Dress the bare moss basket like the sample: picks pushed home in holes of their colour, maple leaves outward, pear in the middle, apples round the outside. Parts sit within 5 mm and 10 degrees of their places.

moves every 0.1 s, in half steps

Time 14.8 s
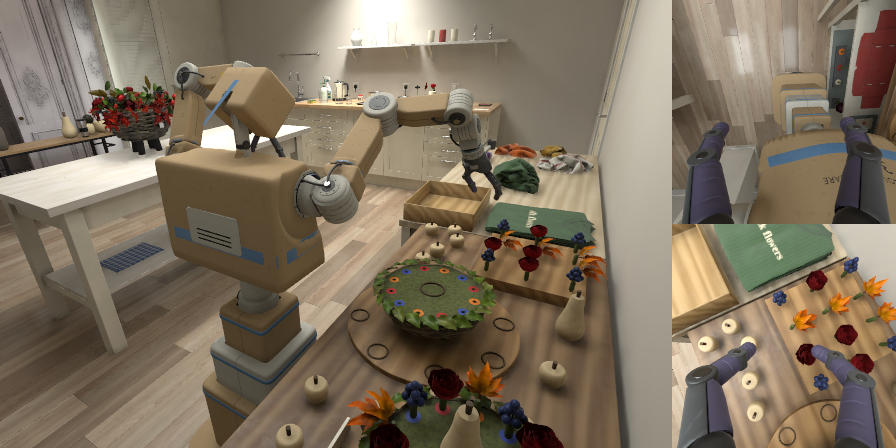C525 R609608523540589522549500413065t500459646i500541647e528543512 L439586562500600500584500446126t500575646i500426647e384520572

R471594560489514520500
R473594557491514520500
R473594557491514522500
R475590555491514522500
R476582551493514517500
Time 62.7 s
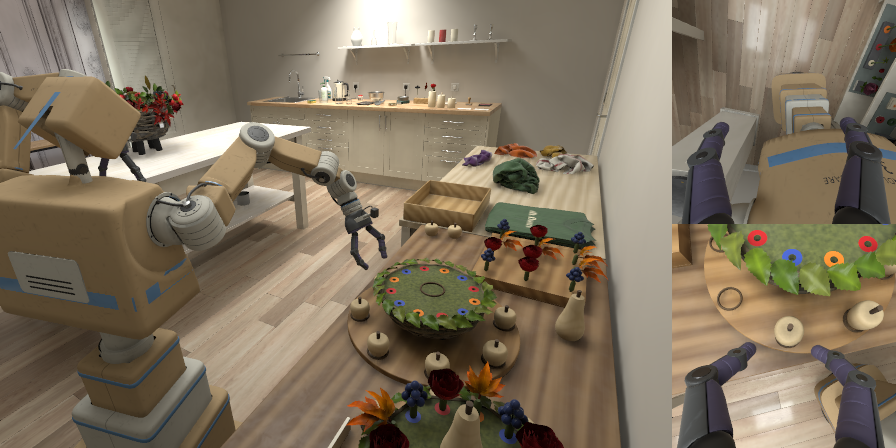C525 R522640486537585462428500430065t500459646i500540646e443557497 L340586515500600500596500472126t500575646i500426647e284520510

hold
hold
hold
B503498500
B508494500
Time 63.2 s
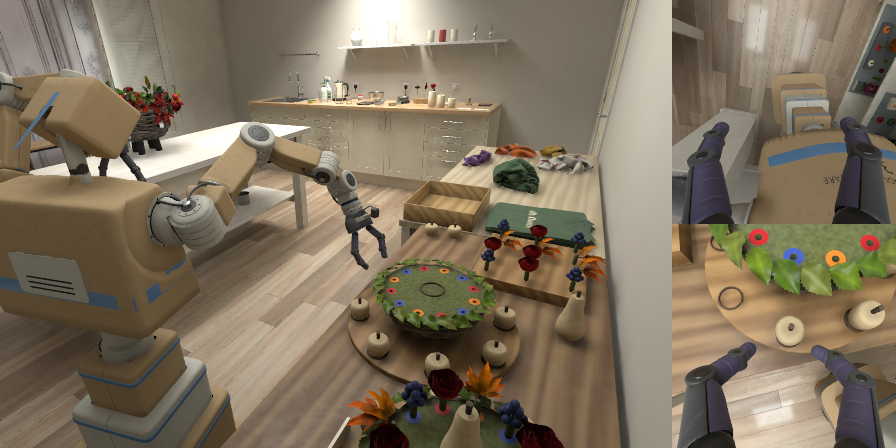C525 R523640486537585463428500430065t500459646i500540646e444556497 L340586515500600500596500472126t500575646i500426647e285520510

B514490500
B519486500
B524483500
B529479501
B534476501
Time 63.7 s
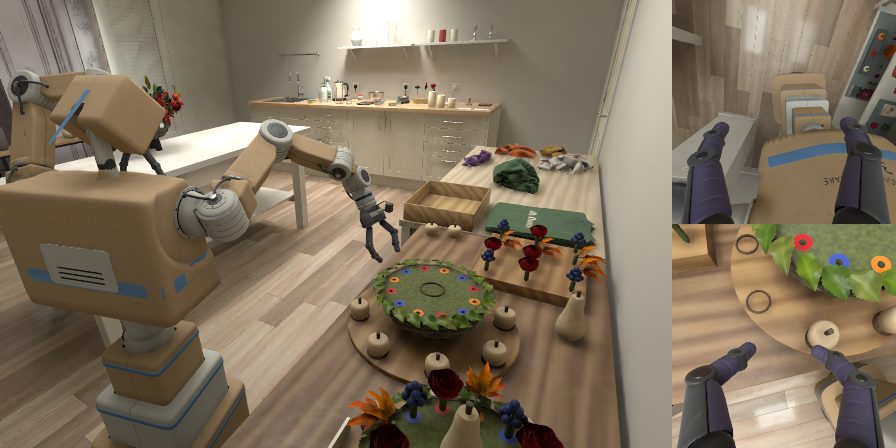C525 R535640496537585463428500430065t500459646i500540646e455557506 L352586525500600500596500472126t500575646i500426647e296520518

B538473500
B541471500
B543469501
B545468501
B546467500
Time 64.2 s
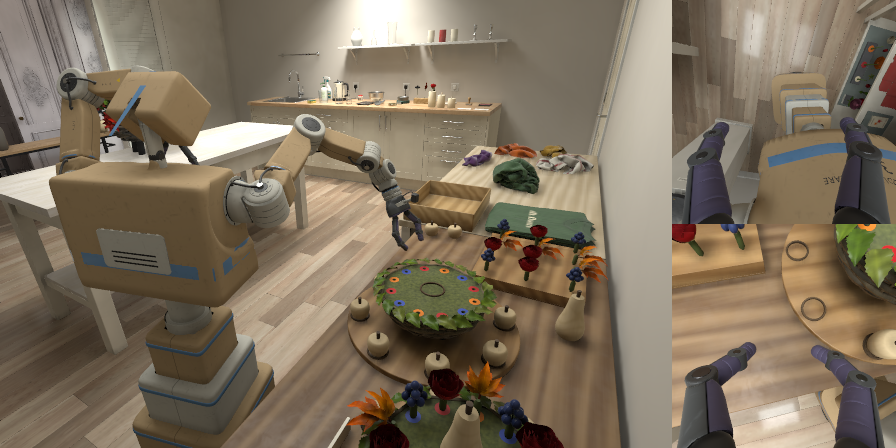C525 R557640514537585463429500430065t500459646i500540646e476556523 L375586542500600500596500472126t500575646i500426647e317520535

R498496498 B546467500
B546467501
B545467501
B543469500
B540472500
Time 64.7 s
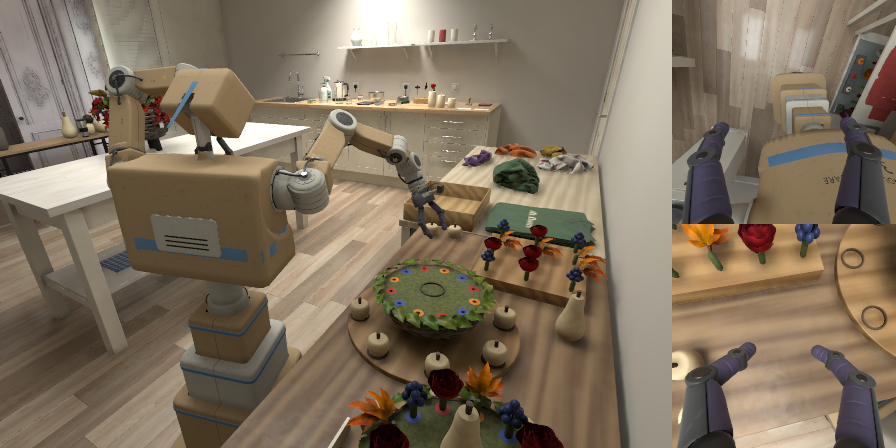C525 R580640532537585463429500430065t500459646i500540646e499556541 L398586560500600500596500472126t500575646i500426647e340520553

B536474500
B533476501
B528480501
B523484500
B517487500
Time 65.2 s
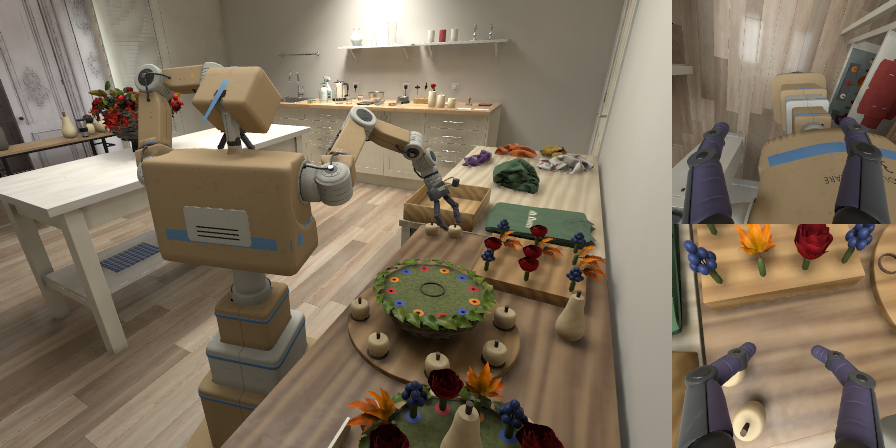C525 R595640544537585463429500430065t500459646i500540646e515556554 L412586572500600500596500472126t500575646i500426647e356520565

B512492500
B506496500
hold
hold
hold
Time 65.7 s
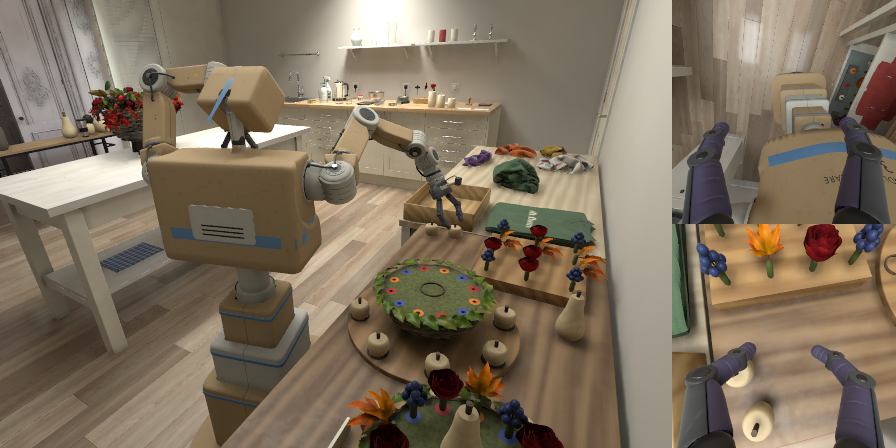C525 R596640545537585463429500430065t500459646i500540646e518556556 L414586573500600500596500472126t500575646i500426647e359520568

hold
hold
hold
hold
R491498510502494502500
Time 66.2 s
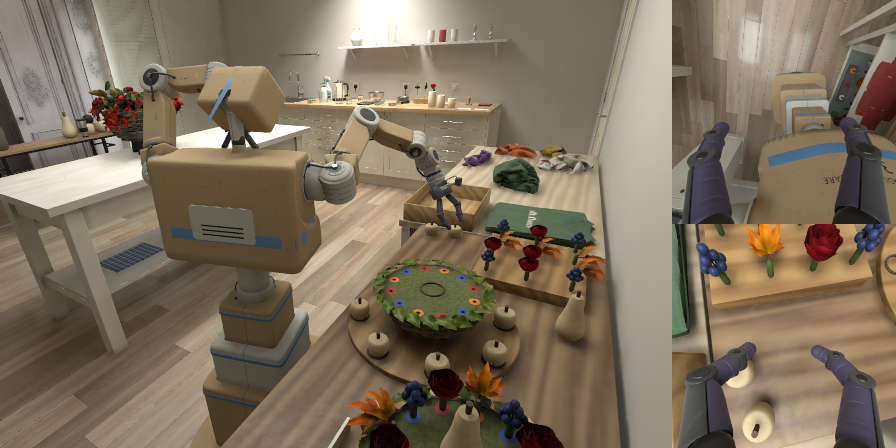C525 R597640546537585463429500430065t500459646i500540646e518556556 L414586573500600500596500472126t500575646i500426647e359520568

R482500527505486507500
R470504552511474514500
R459506572515462520500
R455508583516456522500
R457506580514460522500
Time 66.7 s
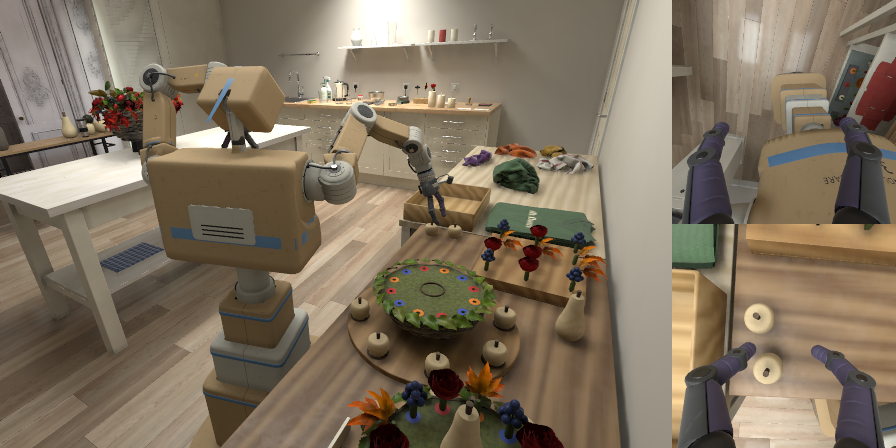C525 R587643563531593483453499412065t500459646i500540646e516553555 L414586573500600500596500472126t500575646i500426647e359520568

R467504558511470518500
R481502534508482511500
R490500514505492505500
hold
R498496498
R500496498500500500500
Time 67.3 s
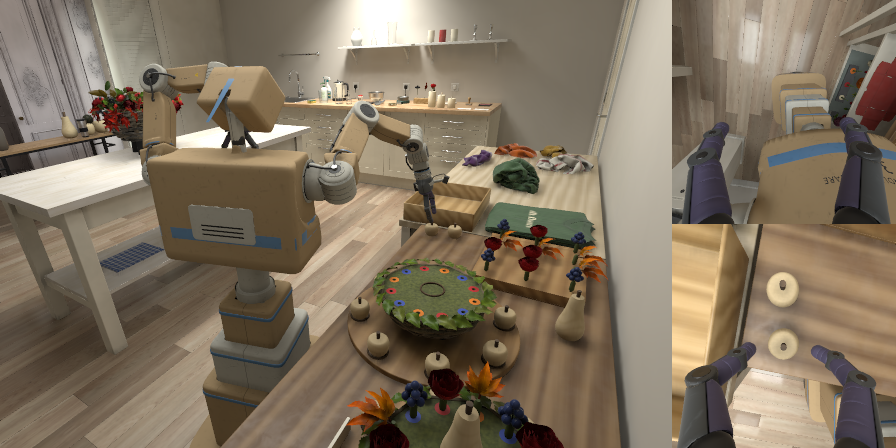C525 R584644570526596490464500407065t500459646i500540646e517552554 L414586573500600500596500472126t500575646i500426647e359520568

hold
R498500498
R498512498
R498528498
R498542498
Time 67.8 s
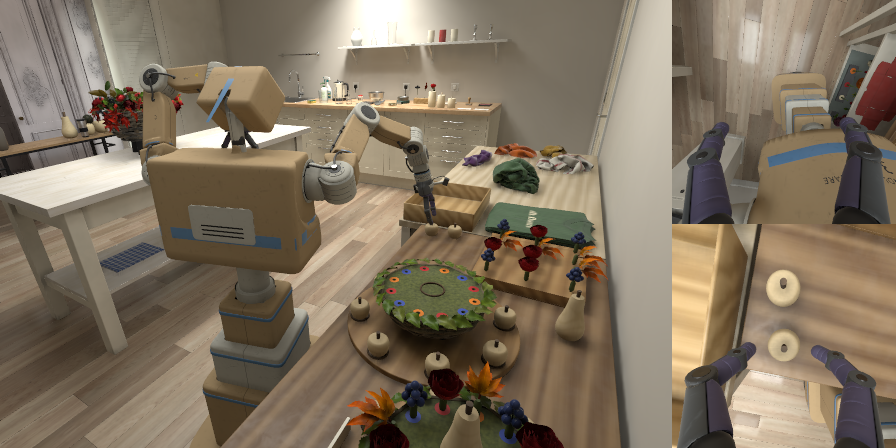C525 R584647571526596490464500407065t500459646i500540646e518554555 L414586573500600500596500472126t500575646i500426647e359520568

R498546498t500505500i500495500
R498536498
R498522498t500505500i500495500
R498508498t500505500i500495500
Rt500505500i500495500
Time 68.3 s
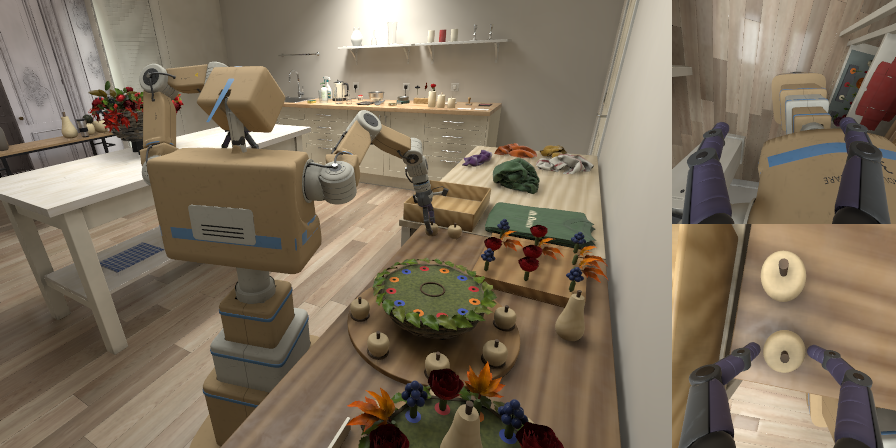C525 R584656571526596490464500407054t500465646i500535646e519560557 L414586573500600500596500472126t500575646i500426647e359520568

Rt500505500i500495500
Rt500505500i500495500
Rt500501500i500499500
R497490494500502500500t500504499i500494499
R494482487500506500500t500508498i500487497
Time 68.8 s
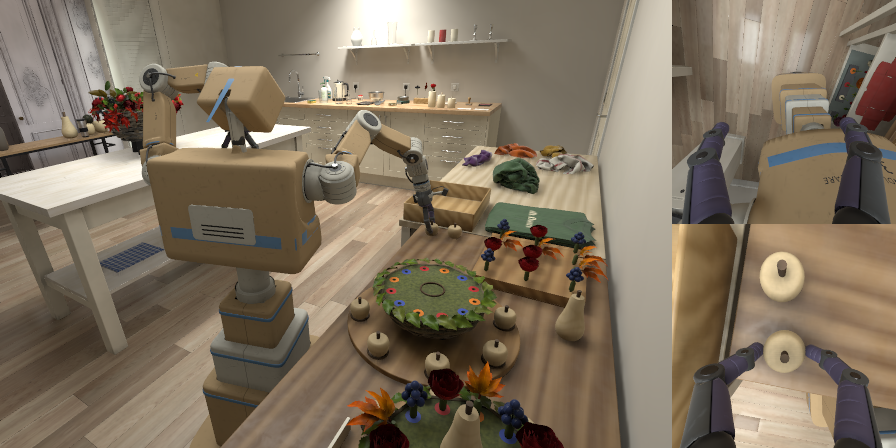C525 R584655570525596490463500407046t500469646i500531646e519560557 L414586573500600500596500472126t500575646i500426647e359520568

R488474464500518500500t500511497i500483496
R481470436500530500500
R473474411500542500500t500512497i500483496
R466478394500550500500
R467480386498556500500
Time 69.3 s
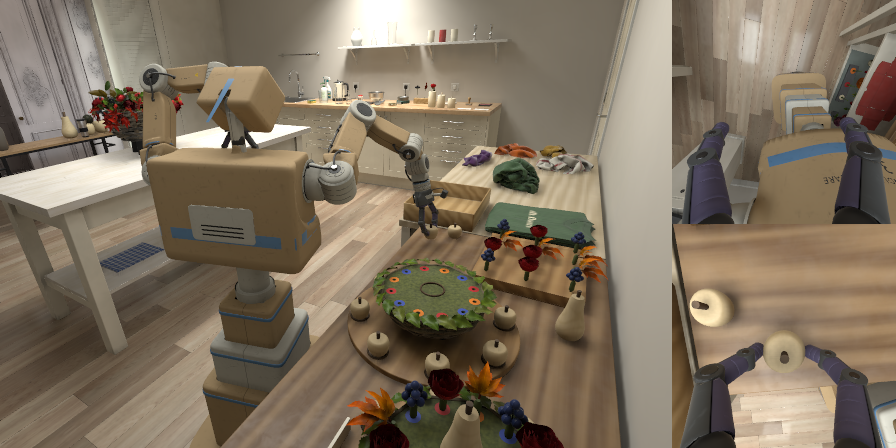C525 R578649549521596483433501425044t500470646i500530646e515552555 L414586573500600500596500472126t500575646i500426647e359520568

R466480382498558500500
R466480384498556500500e511468478
R466480384498556500500
R466480380498558502500
R466480380498558502500
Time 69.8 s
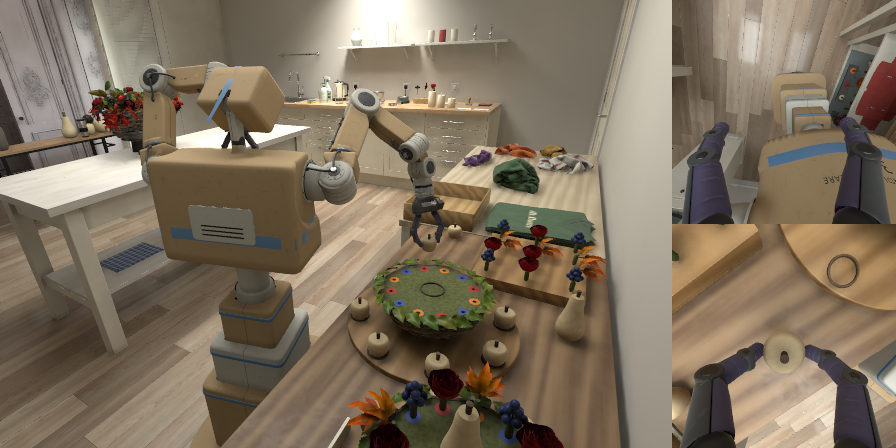C525 R569644518509596475405500469044t500470646i500530646e518543549 L414586573500600500596500472126t500575646i500426647e359520568

R466480382498556500500
R466482384498556500500e544476462
R470490393498550500500e550482459
R475500409498538500500
R483514432498524500500
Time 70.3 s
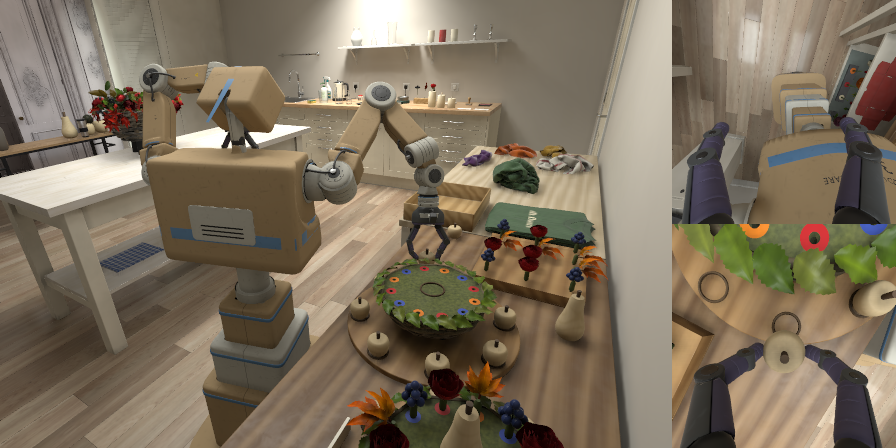C525 R561643491497596473401500512044t500470646i500530646e530538539 L414586573500600500596500472126t500575646i500426647e359520568

R488524453498514500500
R494524475
R496514488
R497506494
hold
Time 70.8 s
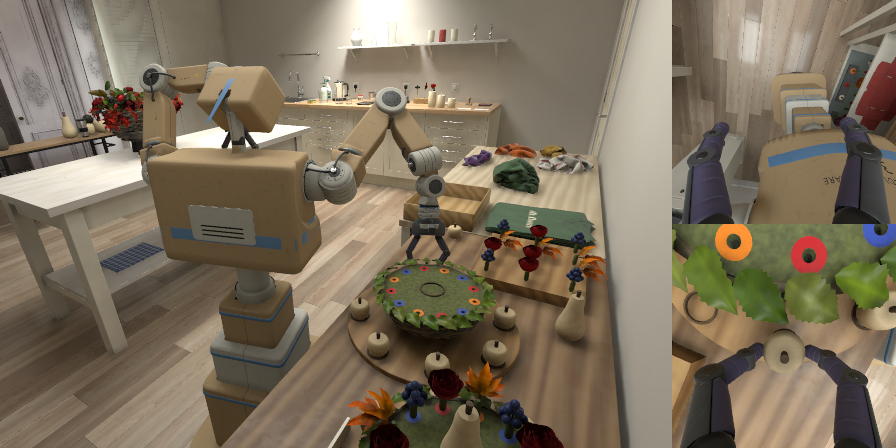C525 R560648486496596472401500515044t500470646i500530646e537542537 L414586573500600500596500472126t500575646i500426647e359520568

hold
hold
R498506498
R496514499
R498514498
R498510498t500508498i500487497
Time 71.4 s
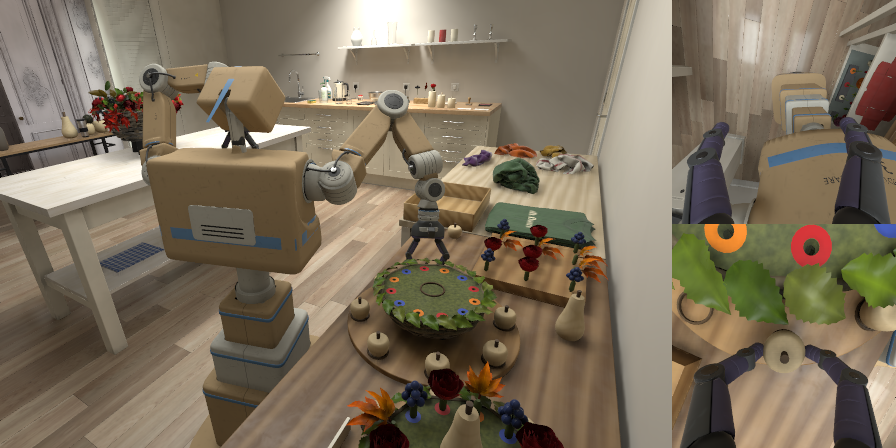C525 R560651486496596472401500515044t500470646i500530646e538544537 L414586573500600500596500472126t500575646i500426647e359520568

R498506498t500503499i500496499
Rt500499500i500501500
Rt500497500i500503500
Rt500495500i500505500
R498498498t500491500i500509500
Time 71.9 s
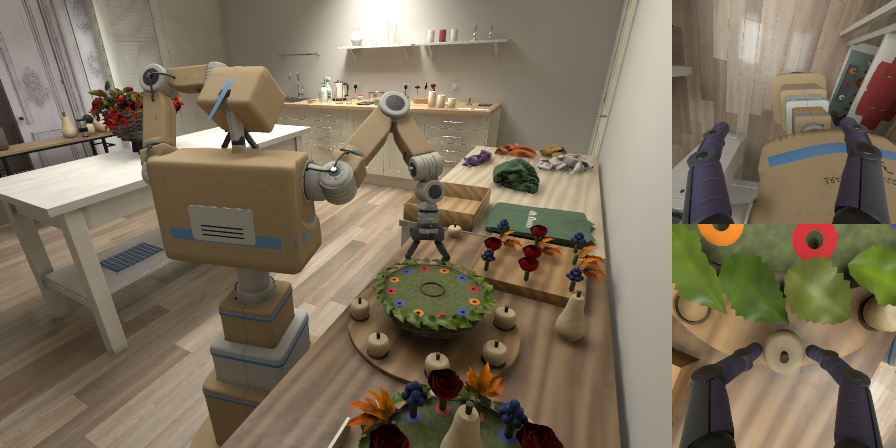C525 R560652486496596472401500515052t500465646i500534646e539545537 L414586573500600500596500472126t500575646i500426647e359520568

Rt500493500i500507500
Ri500504500
R498494498
R498486498
R498474500i500501500
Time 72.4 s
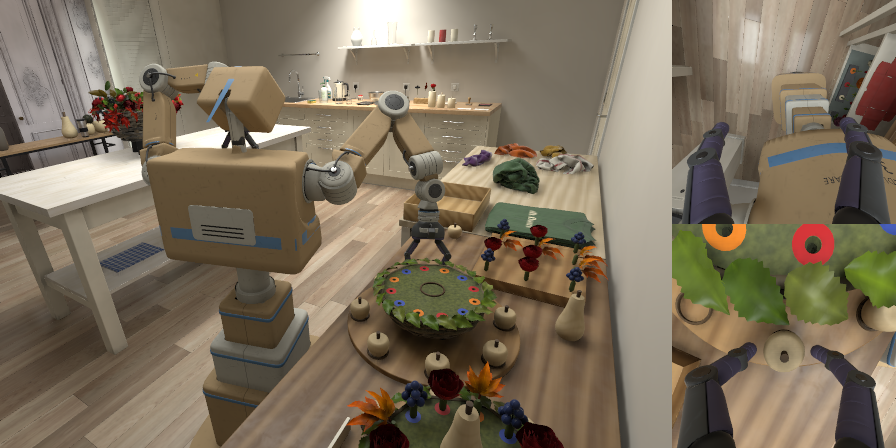C525 R560650486496596472401500515063t500460646i500539646e539544537 L414586573500600500596500472126t500575646i500426647e359520568

R501456504500496500500
R504446513500490500500
R518454537498476500500e448474515
R533470563496460501500
R545488586494446499500
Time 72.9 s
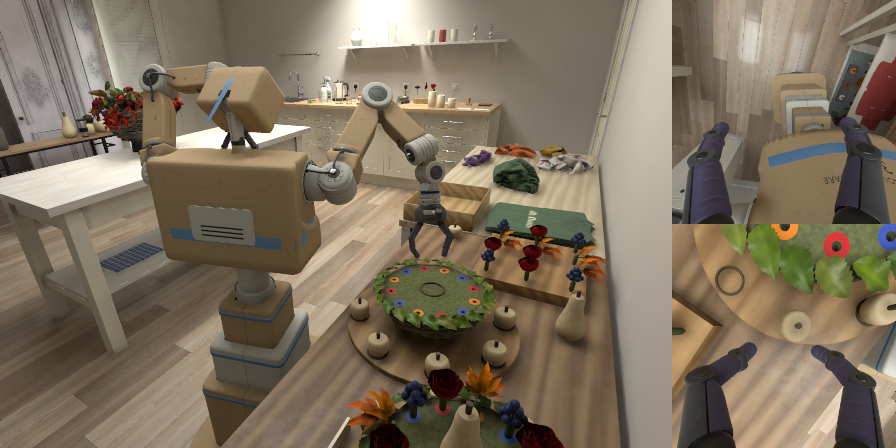C525 R566640496502595470400500493064t500460646i500540646e527538541 L414586573500600500596500472126t500575646i500426647e359520568

R551498599494436499500
R554502605496432499500
R552502603495432497500e469526532
R553502601495434495500e474526527
R554502603497434494500e482528523
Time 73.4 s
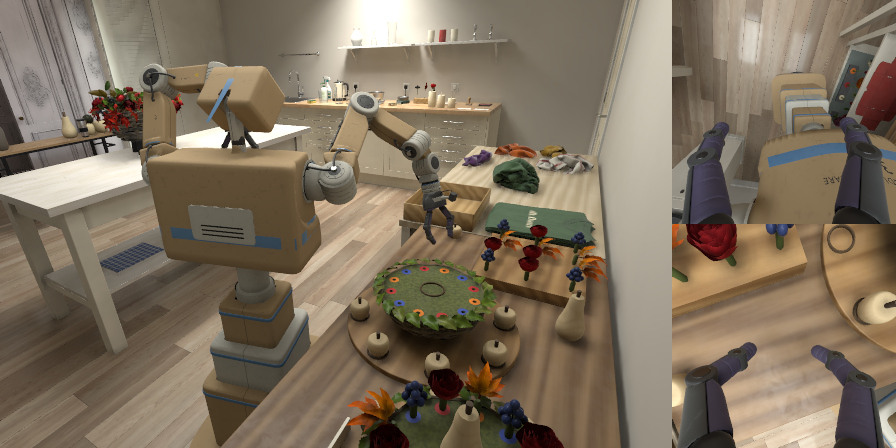C525 R581642524522593472423499436064t500460646i500540646e517546551 L414586573500600500596500472126t500575646i500426647e359520568

R553504601497434494500e489530520
R555504600497432494500
R555502598499432494500
R555502598501432492500
R552502591501438492500
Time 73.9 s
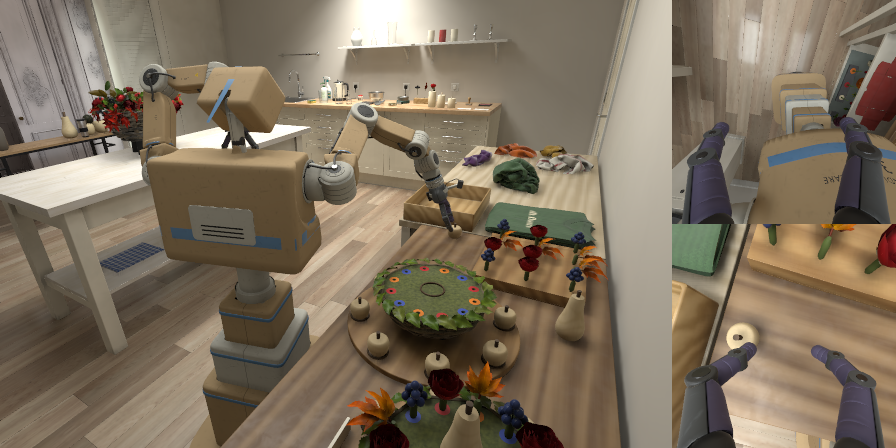C525 R596643552540591489475499403064t500460646i500540646e517554555 L414586573500600500596500472126t500575646i500426647e359520567

R546500580501446494500
R534498557501460496500
R522498535503472495500
R511496516
hold
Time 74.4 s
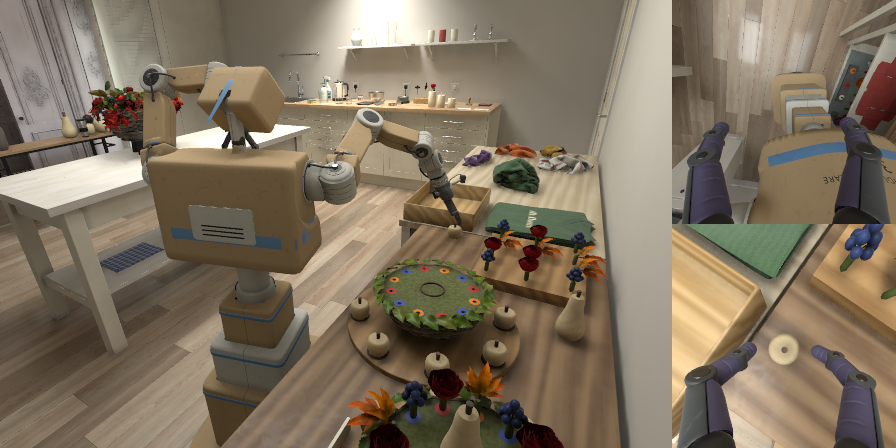C525 R603644564544590501501500400064t500460646i500540646e521558556 L414586573500600500596500472126t500575646i500426647e359520567

R500496498500500500500
R497496496
hold
R497498496
R498512498
R498528498
R498542498e511524504
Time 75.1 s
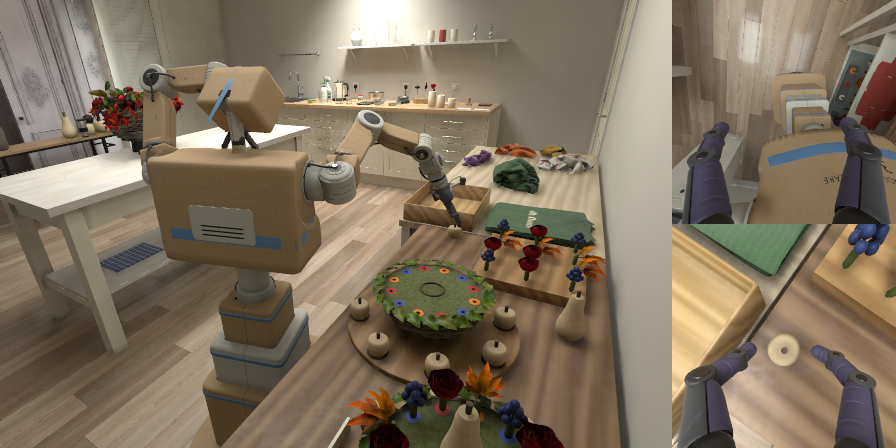C525 R603647564544590500501500400064t500460646i500540646e522560556 L414586573500600500596500472126t500575646i500426647e359520567

R497546496t500505500i500495500
R498534498
R498522498
R498508498t500505500i500495500
Ri500495500
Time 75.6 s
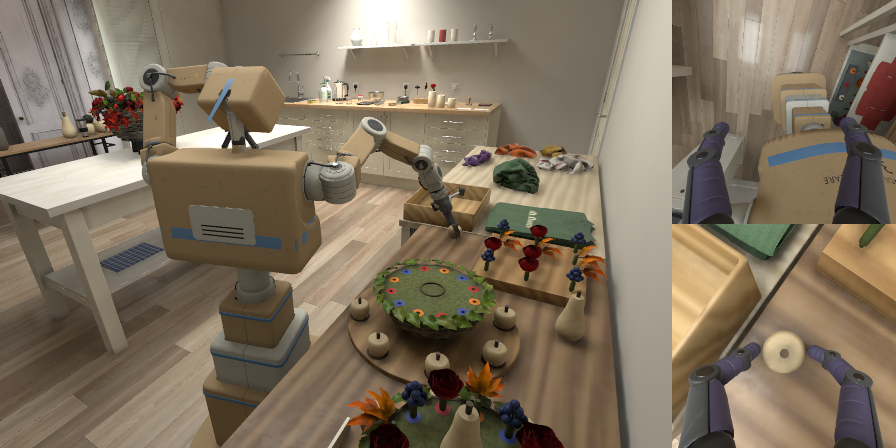C525 R604656564544590500501500400054t500465646i500535646e524565557 L414586573500600500596500472126t500575646i500426647e359520568

Rt500504500
Rt500504500i500495500
Rt500504500i500495500
R498490498t500501500i500498500
R498478498t500505499i500492498
R497456496t500509498i500486497
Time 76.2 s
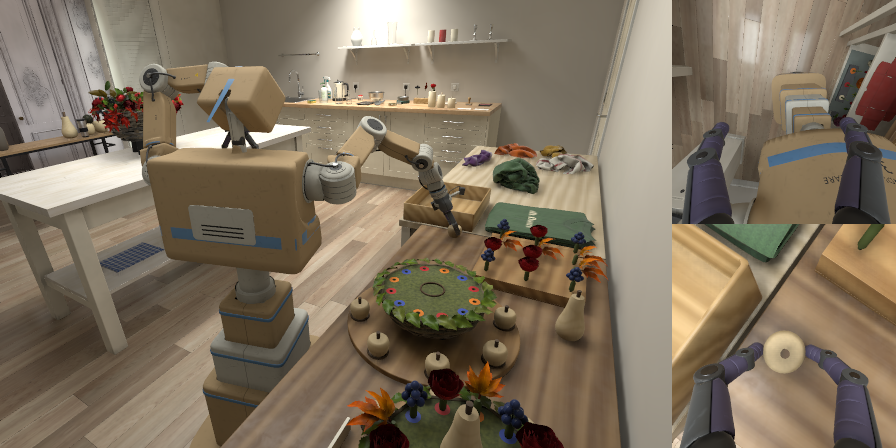C525 R604654564544590501501500400046t500469646i500531647e524564557 L414586573500600500596500472126t500575646i500426647e359520568

R497430492500504500500t500511498i500483496
R495416481500512500500t500512497i500483496
R491426459500528500500
R489446435500544500500
R488470417500556500500
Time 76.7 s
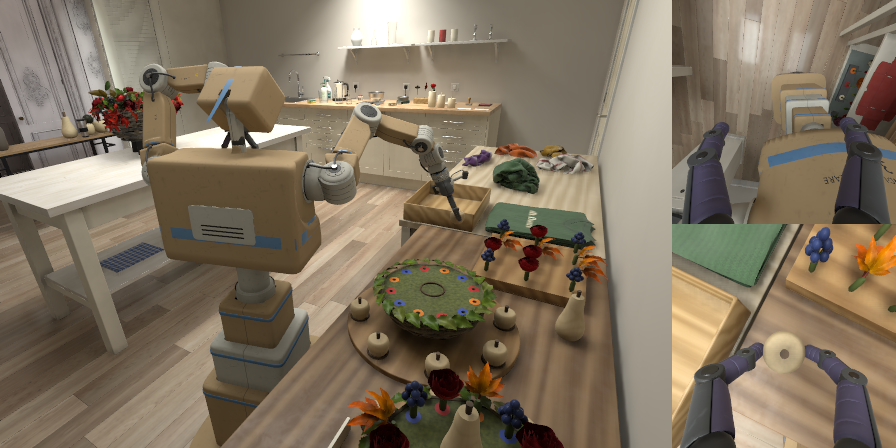C525 R602637556543590493483500402044t500470646i500530646e520553554 L414586573500600500596500472126t500575646i500426647e359520568

R488480407500566500500e506478487
R488486405498568500500e516482485
R488486403498568500500e523484482
R490486402498566500500
R489484398498568500500
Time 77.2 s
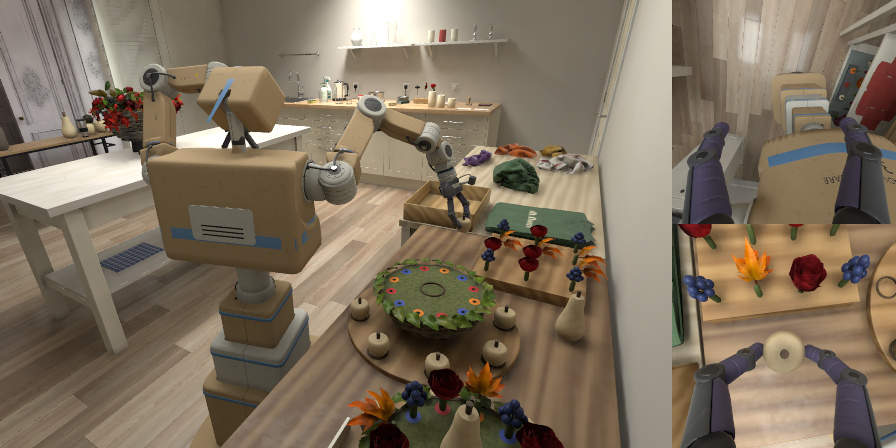C525 R599634530531590469429500430044t500470646i500530646e524548549 L414586573500600500596500472126t500575646i500426647e359520568

R488484401500568500500
R488486403500566500500
R489486400498568500500
R489488400498566500500
R489492400500566500500
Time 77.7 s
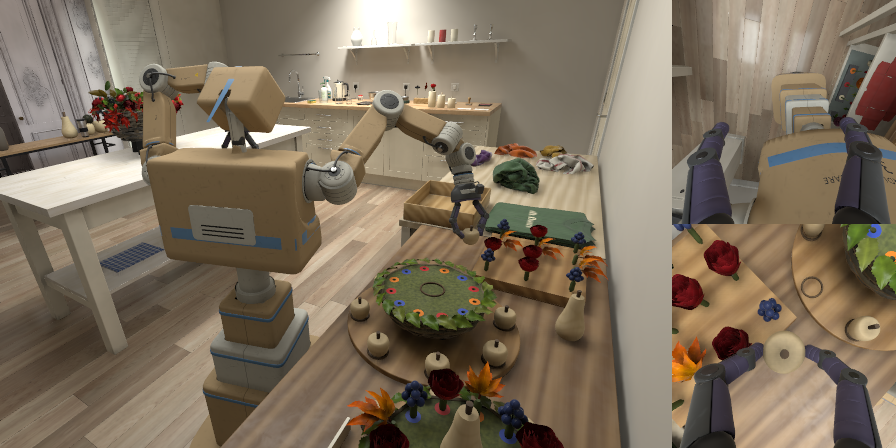C525 R596631503506590457401500485044t500470646i500530646e536544539 L414586573500600500596500472126t500575646i500426647e359520568

R489502400500566500500
R489518398498566500500
R489534400498564500500
R487546409500556500500
R483550422500546500500
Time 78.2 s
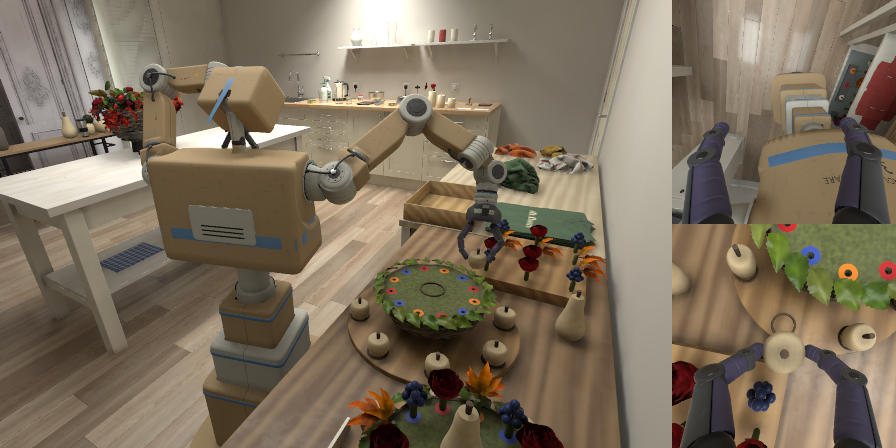C525 R593638477481590461410499543043t500470646i500530646e554546520 L414586573500600500596500472126t500575646i500426647e359520568

R481548444500530498500
R483540468500514498500
R485528484
R491514493
hold
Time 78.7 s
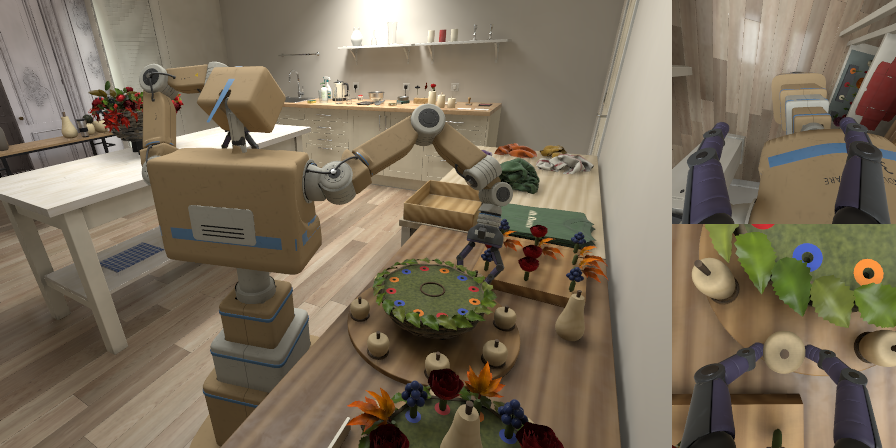C525 R590648469476590464417500556043t500470646i500530646e559551514 L414586573500600500596500472126t500575646i500426647e359520568

hold
hold
R496504499
R495514497
R497516496e507508493
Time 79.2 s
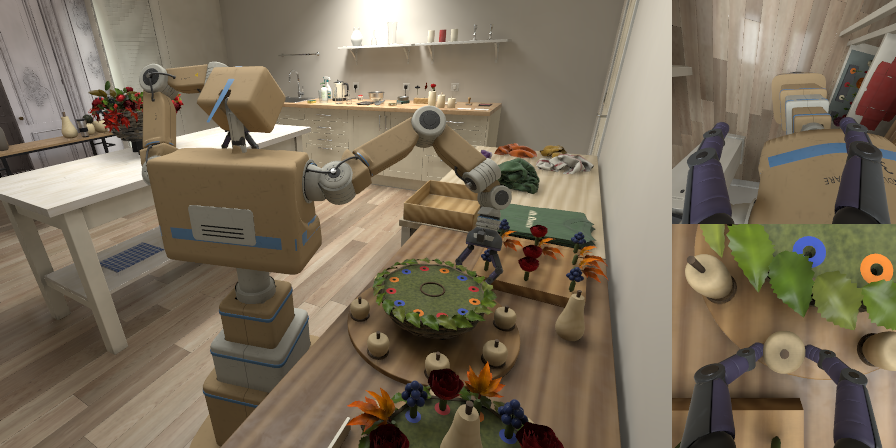C525 R589650468476590464417500556043t500470646i500530646e560552514 L414586573500600500596500472126t500575646i500426647e359520568

R498510498t500509498i500487497
R498504498t500503499i500496499
R498500498t500499500i500501500
Rt500497500i500503500
Rt500495500i500505500
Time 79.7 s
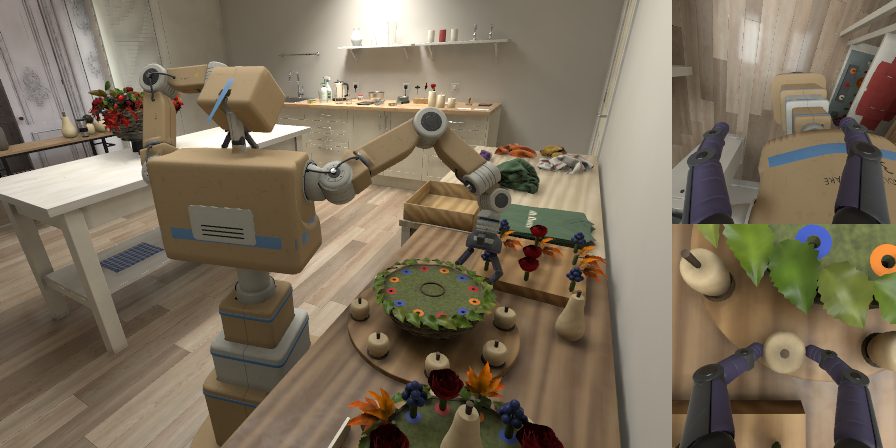C525 R589652468476590464417500555048t500467646i500532646e560553513 L414586573500600500596500472126t500575646i500426647e359520568

Rt500491500i500509500
Rt500493500i500507500
hold
hold
hold
R498486498
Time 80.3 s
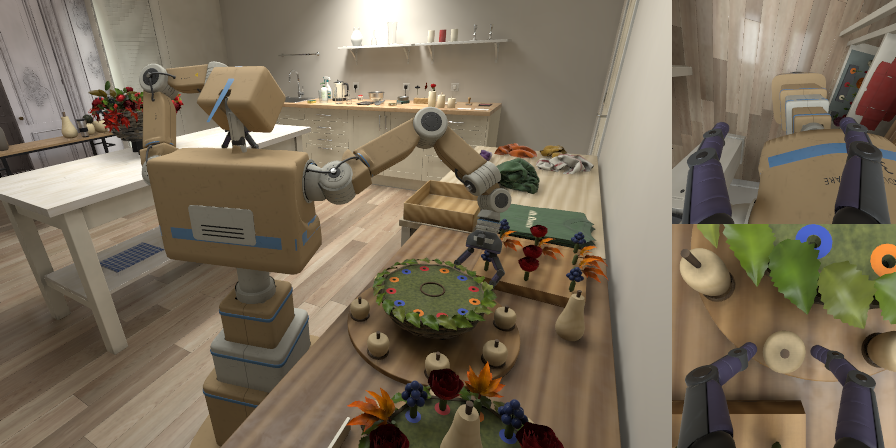C525 R589652468476590464417500555063t500460646i500539646e560553513 L414586573500600500596500472126t500575646i500426647e359520568

R498472500
R499454504500496500500
R504440513498490500500t500506500i500494500
R514438538496476503500t500512500i500488500
R529444562494460503500t500512500i500488500
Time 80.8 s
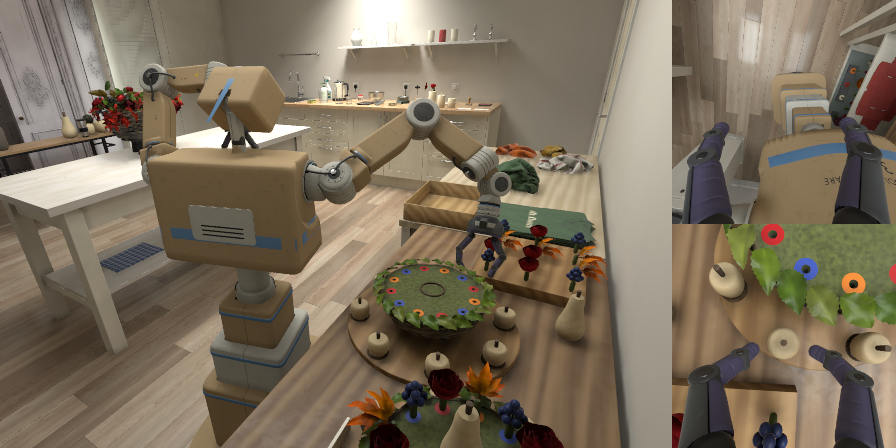C525 R591640472479589461412500548053t500465646i500535646e555547518 L414586573500600500596500472126t500575646i500426647e359520568

R538456585492446503500t500512500i500488500
R542466596490438504500t500510500i500489500
R545472602490432502500t500503499i500495499
R543482600492434499500t500503500i500497500
R543492598491434497500t500502499i500497499
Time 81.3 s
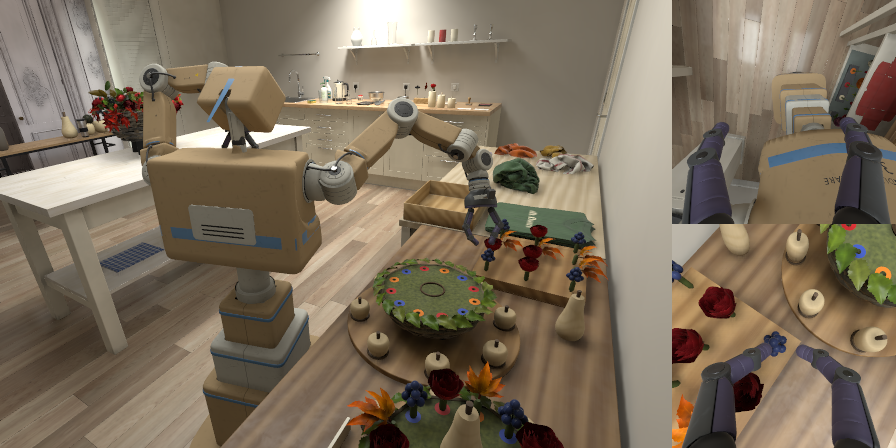C525 R604632497503585448400500494028t500477645i500522646e544550537 L414586573500600500596500472126t500575646i500426647e359520568

R545502600491432497500t500507499i500491498
R545514600491434497500t500500501i500499500
R544526596493436495500t500503500i500494499
R540540585493440495500t500500501i500500501
R532548570495450495500t500499500i500502501
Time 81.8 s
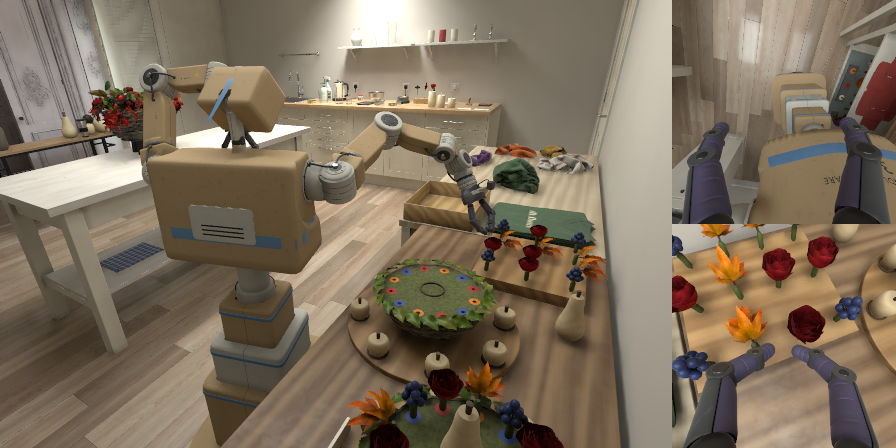C525 R617638523536580452421499439018t500482645i500516645e535562550 L414586573500600500596500472126t500575646i500426647e359520568

R522542547499466494500
R512528524501480496500
R504512510
hold
R498496498500500500500
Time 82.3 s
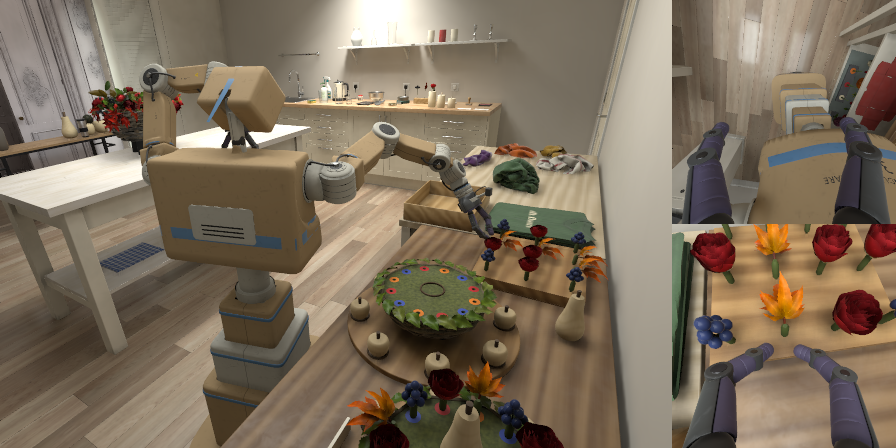C525 R621645531545579459433500426023t500480646i500519646e534569553 L414586573500600500596500472126t500575646i500426647e359520568

hold
hold
R505502491
R513506484
R520512476
R522514476t500504500i500496500
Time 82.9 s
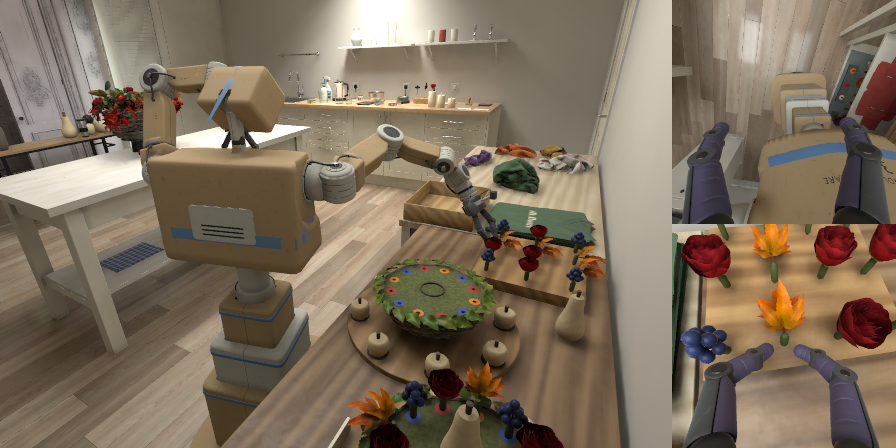C525 R624648527545579459433500426023t500480646i500519646e537570551 L414586573500600500596500472126t500575646i500426647e359520568

R519512479
R512506486t500504500
R505500493t500504500i500496500
Rt500504500i500496500
Rt500504500i500496500
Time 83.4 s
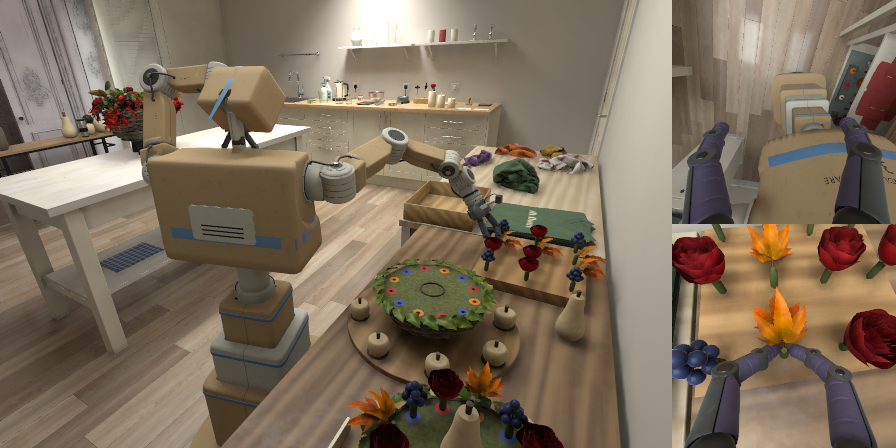C525 R627649525545579459433500426011t500486646i500513646e541573549 L414586573500600500596500472126t500575646i500426647e359520568

Rt500504500i500496500
Rt500502499i500497499
R496486499t500506497i500489495
R496472499t500511495i500483492e496482501
R495448497t500511495i500482492e493464497
R495430495t500512495
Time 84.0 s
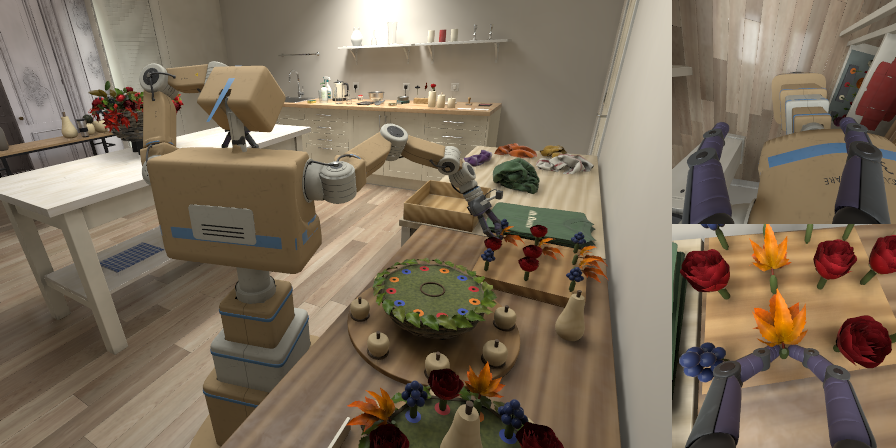C525 R627644525545579459433500426006t500489645i500511646e540568549 L414586573500600500596500472126t500575646i500426647e359520568

R485416484500506500500
R475406474500512500500t500509496i500486494
R460406452500522500500t500508497i500488495
R445418436500528500500t500509496i500486494
R432440418498536500500t500510496i500484493
